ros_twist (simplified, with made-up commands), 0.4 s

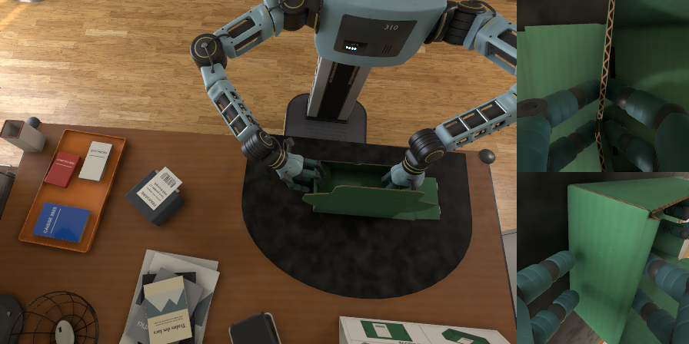R 512 -113 55, 14 77 -62, -15 63 76, 44, tips 19 -29 131, 19 31 131, -19 29 131, -19 -29 131. L 510 138 29, 28 -1 -96, 0 -100 0, 0, tips 19 5 130, 19 -7 130, -19 -8 126, -19 6 127. Base. Camera 835 -219 980, -34 -6 -94, -13 99 -2

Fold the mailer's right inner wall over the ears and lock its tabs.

right_twist: {linear: {x: 0.014, y: -0.124, z: 0.060}, angular: {x: 0.39, y: 0.27, z: 0.05}}
right_gripper: {position: 0.035}
right_thumb: {thumb_x: 0.000, thumb_y: 0.000, thumb_z: 0.000}
right_index: {index_x: 0.000, index_y: 0.000, index_z: 0.000}
right_middle: {middle_x: 0.000, middle_y: 0.000, middle_z: 0.000}
right_ring: {ring_x: 0.000, ring_y: 0.000, ring_z: 0.000}
left_twist: {linear: {x: 0.000, y: -0.001, z: 0.000}, angular: {x: 0.00, y: 0.00, z: 0.00}}
left_gripper: {position: 0.000}
left_thumb: {thumb_x: 0.000, thumb_y: 0.000, thumb_z: 0.000}
left_index: {index_x: 0.000, index_y: 0.000, index_z: 0.000}
left_middle: {middle_x: 0.000, middle_y: 0.000, middle_z: 0.000}
left_ring: {ring_x: 0.000, ring_y: 0.000, ring_z: 0.000}
cmd_vel: {linear: {x: 0.000, y: 0.000}, angular: {z: 0.000}}
